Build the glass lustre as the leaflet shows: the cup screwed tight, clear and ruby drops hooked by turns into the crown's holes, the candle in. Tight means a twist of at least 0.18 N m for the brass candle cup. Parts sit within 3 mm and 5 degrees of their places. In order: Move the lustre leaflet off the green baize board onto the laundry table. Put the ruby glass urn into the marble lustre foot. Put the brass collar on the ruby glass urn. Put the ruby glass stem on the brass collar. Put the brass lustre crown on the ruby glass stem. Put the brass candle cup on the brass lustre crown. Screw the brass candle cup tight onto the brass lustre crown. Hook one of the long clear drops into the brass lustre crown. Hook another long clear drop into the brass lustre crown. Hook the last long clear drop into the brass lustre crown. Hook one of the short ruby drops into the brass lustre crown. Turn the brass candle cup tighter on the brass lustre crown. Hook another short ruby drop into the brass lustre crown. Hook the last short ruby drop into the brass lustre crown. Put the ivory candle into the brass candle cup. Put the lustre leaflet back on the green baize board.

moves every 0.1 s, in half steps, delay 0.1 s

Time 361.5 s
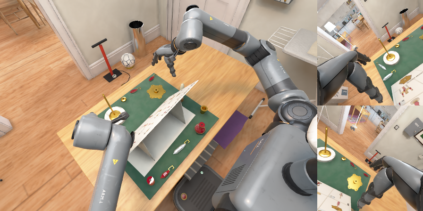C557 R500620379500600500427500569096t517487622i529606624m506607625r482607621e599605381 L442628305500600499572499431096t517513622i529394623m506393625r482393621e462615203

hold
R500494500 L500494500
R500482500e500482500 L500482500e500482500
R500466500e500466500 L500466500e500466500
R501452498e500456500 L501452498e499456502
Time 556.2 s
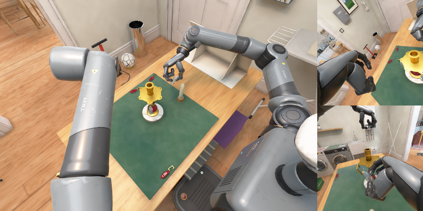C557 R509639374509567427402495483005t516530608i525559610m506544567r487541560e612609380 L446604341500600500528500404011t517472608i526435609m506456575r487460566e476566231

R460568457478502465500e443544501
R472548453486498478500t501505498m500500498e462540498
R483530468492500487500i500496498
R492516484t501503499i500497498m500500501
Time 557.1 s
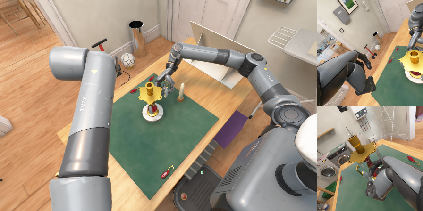C557 R501653365521550416403517485005t516530608i525559610m506544568r487541560e599621381 L445604340500600500528500404011t517472608i526435609m506456575r487460566e476566231

R498498499
R495498497501502498500
R491498496501502496500
R489498495501502496500
R489498495501504498500
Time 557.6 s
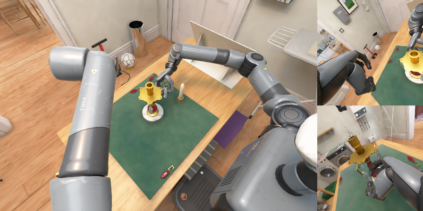C557 R500652365521550416403518486005t516530608i525559609m506544568r487541561e598620381 L446604341500600500528500404011t517472608i526435609m506456575r487460566e476566231

R490500493
R490500493501502498500
R489500495
R489498495501502498500
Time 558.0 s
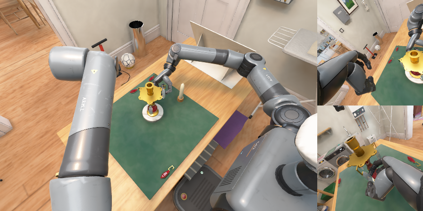C557 R498652364520550416403520488005t516530608i525559609m506544568r487541561e597620381 L446604341500600500528500404011t517472608i526435609m506456575r487460566e476566231

R492500494
R492500494
R495504497
R498506499
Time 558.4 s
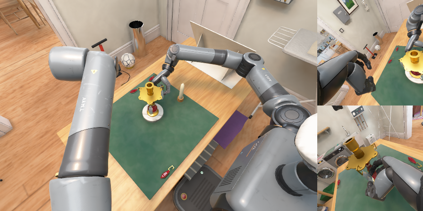C557 R496652362520550416403520489005t516530608i525559609m506544568r487541561e595620380 L445604340500600500528500404011t517472608i526435609m506456575r487460566e476566231

R500508500
R500506500
hold
hold
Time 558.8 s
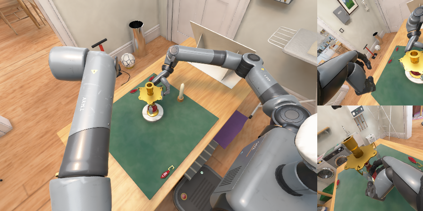C557 R496654362520550416403520489005t516530608i525559609m506544568r487541561e595621380 L445604341500600500528500404011t517472608i526435609m506456575r487460566e476566231

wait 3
R500502500
R503506500
R503508500
R501506498i500498499
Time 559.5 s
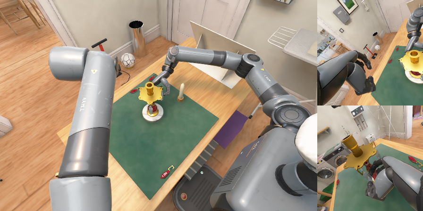C557 R496655362520550416403520489005t516530608i525559609m506544568r487541561e595621380 L445604340500600500528500404011t517472608i526435609m506456575r487460566e476566231

Rt501501500i500499500
Rt500499500i500501500
Rt500498500i500501500
Rt500498500i500502500
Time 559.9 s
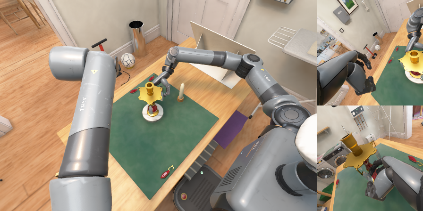C557 R496655362520550416403520489007t516529608i525560610m506544568r487541561e595621380 L445604340500600500528500404011t517472608i526435609m506456575r487460566e476566231

Rt500497500i500503500
Rt500497500i500504500
Rt500499500i500504499m500500503r500499503
Rt501501500m500500505r500499504
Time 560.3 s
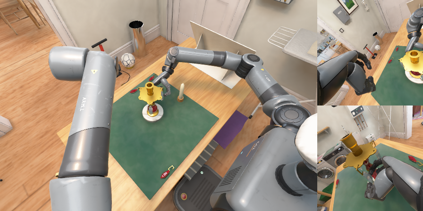C557 R496655362520550416403520489012t516525608i525563610m506544569r487541561e595621380 L445604341500600500528500404011t517472608i526435609m506456575r487460566e476566231

Rt501502500m500500505r500499505
hold
R502498504499510502500m500500502
R504496505500522503500
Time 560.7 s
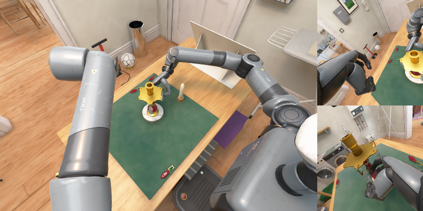C557 R496655362519550416403520490011t517527608i526565609m506544574r487540566e595621380 L445604340500600500528500404011t517472608i526435609m506456575r487460566e476566231

R505496506499538504500
R505496506498546506500e576476503
R505496506498540506500
R503496502499530504500
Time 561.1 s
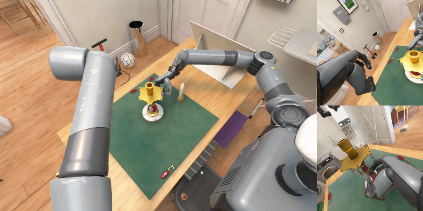C557 R496654364494550414403517517011t517527608i526565609m506544575r487540566e608619381 L446604341500600500528500404011t517472608i526435609m506456575r487460566e476566231

R500500500500518503500
hold
R500500500
hold
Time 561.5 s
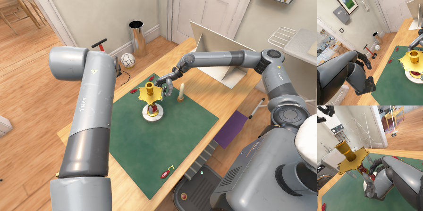C557 R496654364483550415405515527011t517527608i526565609m506544575r487540566e614616381 L445604341500600500528500404011t517472608i526435609m506456575r487460566e476566231

hold
R497500500500498500500
Rt501502500i500497500
R497500500502498501500t500505500i499495500
hold
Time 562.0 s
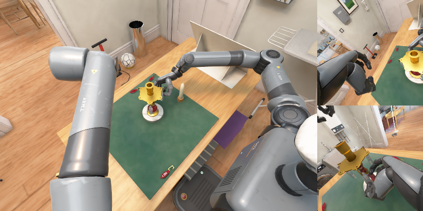C557 R495654364484550415405515526009t517528608i525564609m506544575r487540566e613616381 L445604340500600500528500404011t517472608i526435609m506456575r487460566e476566231

Rt500503500i500495500
Ri499495500
Rt500501500i499495500
Rt500499499i500499499
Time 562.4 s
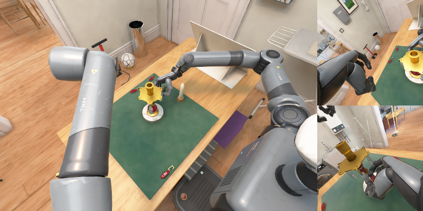C557 R495654364484550415405514526003t517531608i525558610m506544575r487540566e613616381 L446604340500600500528500404011t517472608i526435609m506456575r487460566e476566231

Rt501501498i500499498m500500498r500500499
Rm500500497r500500497
Rt501504499i500497499m500500497
R500498500500498500500m500500497r500500497
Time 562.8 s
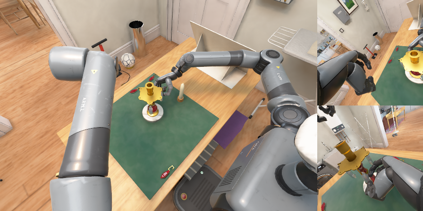C557 R495654364484550415405515526004t517531607i525558608m506544573r487540564e613616381 L445604341500600500528500404011t517472608i526435609m506456575r487460566e476566231

R500498500500490500500m500500497r500501498
R498500499500484500500t500503499
R496500499500480500500r500501499
R496500499500480500500
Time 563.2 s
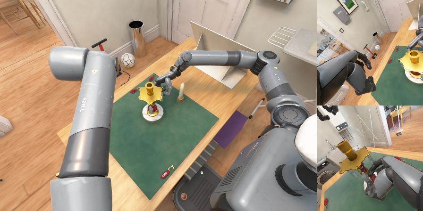C557 R495654364491550414403514518003t517531608i525558609m506544569r487541562e611618381 L446604341500600500528500404011t517472608i526435609m506456575r487460566e476566231

R497500500500486500500
hold
hold
hold
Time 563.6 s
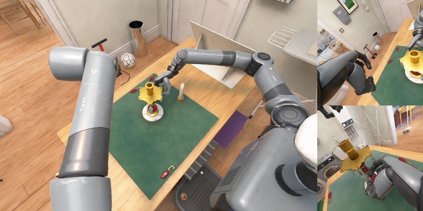C557 R495654364499550413402514510003t517531608i525557609m506544569r487541561e606620381 L445604340500600500528500404011t517472608i526435609m506456575r487460566e476566231

hold
R503500502500506500500
R505500503500510500500t500502499i500498499
Rt500501500i500499500
R503500500t500499500i500501500
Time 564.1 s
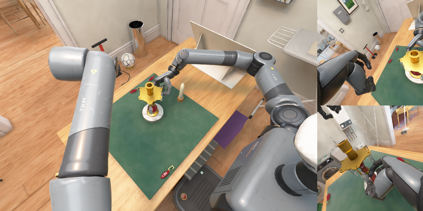C557 R495654364495550414402514514003t517531608i525557609m506544569r487541561e608619381 L445604340500600500528500404011t517472608i526435609m506456575r487460566e476566231

Rt500498500i500502500
Rt500497500i500503500
Rt500495500i501507500m500500502r500499502
Rt500498500m500500504r500499504
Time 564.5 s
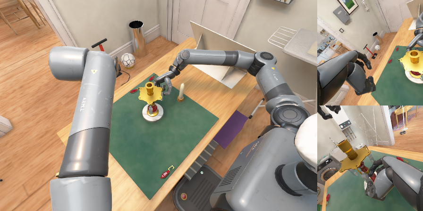C557 R495654364495550414402514514006t517529608i525559609m506544569r487541561e609619381 L445604341500600500528500404011t517472608i526435609m506456575r487460566e476566231

Rm500500504
Rm500500503r500500503
Rm500500502
hold
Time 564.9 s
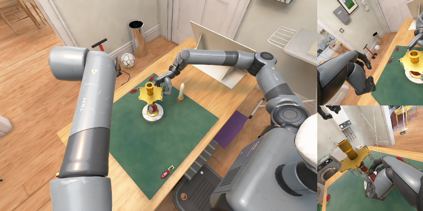C557 R496654364495550414402514514011t517527608i526565609m506544574r487540566e608619381 L445604341500600500528500404011t517472608i526435609m506456575r487460566e476566231

hold
R501492513
R501484530501502498500t500497500i500503500
R495488548510506497500t500496500i500504500
R490500562523512495500
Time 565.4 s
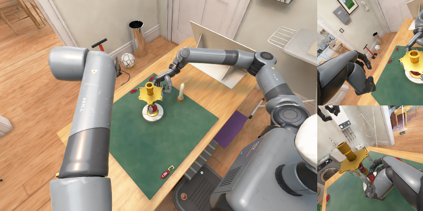C557 R496653368495550414402515515012t517527608i526566609m506544575r487540566e608619381 L445604340500600500528500404011t517472608i526435609m506456575r487460566e476566231

R480518579540524489500e490462500
R471534595554532482500
R468544600561536477500
R466550603561536473500
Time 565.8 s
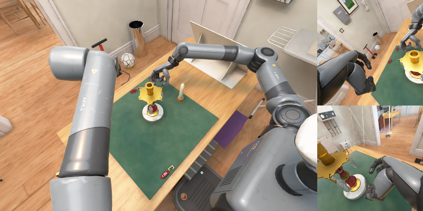C557 R491657385488572432407516534016t517524608i526569609m506544575r487540566e605612381 L446604341500600500528500404011t517472608i526435609m506456575r487460566e476566231

R463554604558536470500
R461558600556536469500
R464556588549532469500
R469550574541526470500e405506474
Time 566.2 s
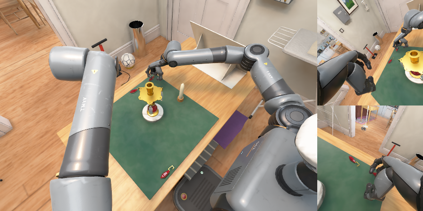C557 R484669409494595470424515563016t517524608i526569609m506544575r487540566e592609380 L446604341500600500528500404011t517472608i526435609m506456575r487460566e476566231

R479538554531520478500e424508475
R486524534520514485500e448514480
R494514518
R498506506506502499500
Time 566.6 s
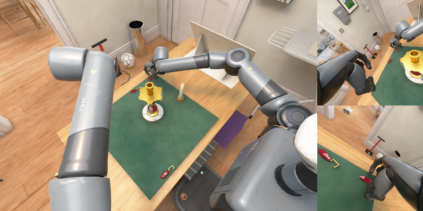C557 R479678422508599491437512577016t517524608i526569609m506544575r487540566e576611375 L445604340500600500528500404011t517472608i526435609m506456575r487460566e476566231

hold
hold
R500500497
hold
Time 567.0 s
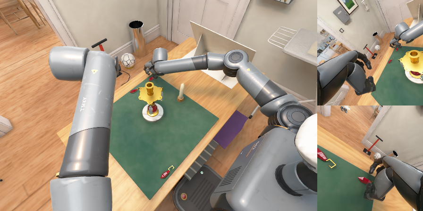C557 R479679423508599493438510578016t517524608i526569609m506544575r487540566e575612374 L446604341500600500528500404011t517472608i526435609m506456575r487460566e476566231

hold
hold
R498510499500498500500
R495520497
R495524497500498500500
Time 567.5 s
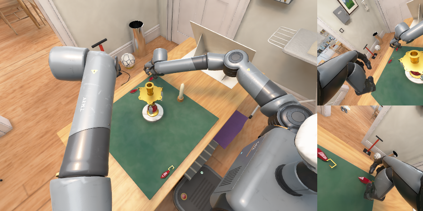C557 R479679422508599494438510577016t517524608i526569609m506544575r487540566e575612374 L446604340500600500528500404011t517472608i526435609m506456575r487460566e476566231

R498522499
R500520500
R500516500
hold
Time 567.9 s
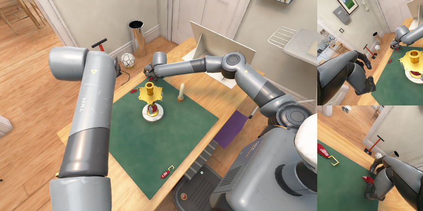C557 R478684422508599494437510577016t517524608i526569609m506544575r487540566e574615374 L445604341500600500528500404011t517472608i526435609m506456575r487460566e476566231

hold
hold
Rt500505500i499495500
hold
Ri499495500
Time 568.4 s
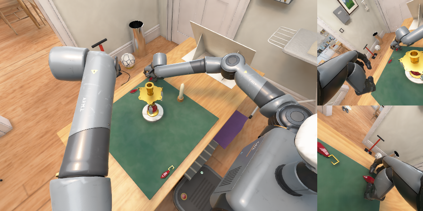C557 R478685422508599494437510577015t517524608i526568609m506544575r487540566e573615374 L445604340500600500528500404011t517472608i526435609m506456575r487460566e476566231

Ri499495500
Rt500501500i499495500
Rt500502500i499495500
Rt500503500i499495500
